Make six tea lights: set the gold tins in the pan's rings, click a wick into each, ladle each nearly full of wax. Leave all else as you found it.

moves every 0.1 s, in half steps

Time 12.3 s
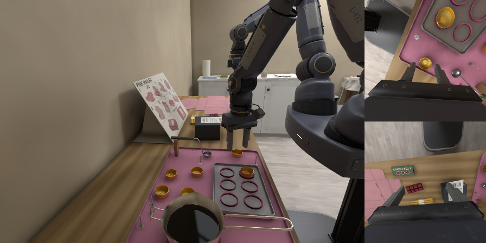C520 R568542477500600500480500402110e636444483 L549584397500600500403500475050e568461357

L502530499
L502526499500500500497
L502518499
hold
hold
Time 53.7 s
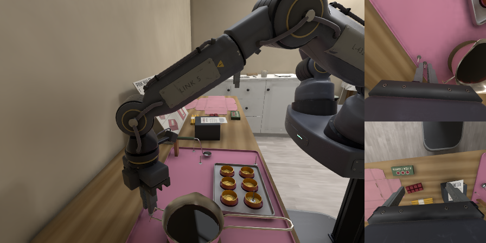C520 R568542477500600500480500402110e636444483 L480588334500600500570500429003e549490340

hold
hold
L501498502
hold
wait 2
L503486501
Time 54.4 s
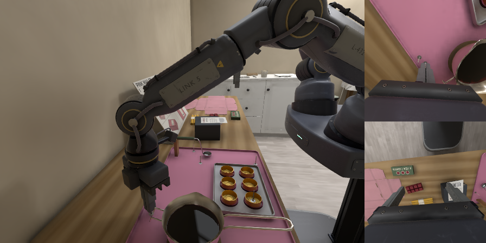C520 R568542477500600500480500402110e636444483 L480587334500600500570500429001e548490340

L506468501
L518444502
L535430503
L562438507
L585458513
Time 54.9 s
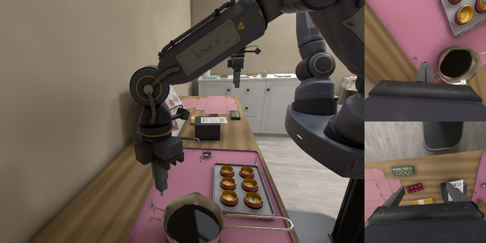C520 R568542477500600500480500402110e636444483 L491573336500600500570500429001e556476340

L595480514
L600492513
L603498514
L604502516
L601514515
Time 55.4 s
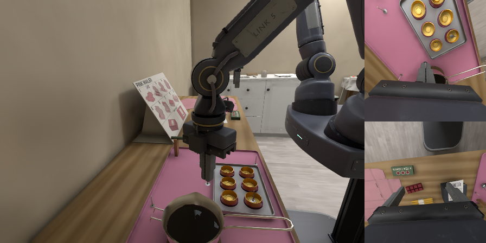C520 R568542477500600500480500402110e636444483 L518572340499600500570500429001e572459339

L590526513
L562534510
L534534504
L516528502
L507516500
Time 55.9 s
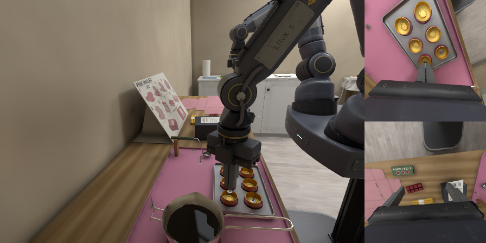C520 R568542477500600500480500402110e636444483 L529580342500600500570500429001e574457339

L503506501
hold
hold
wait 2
L500510500
L499520498
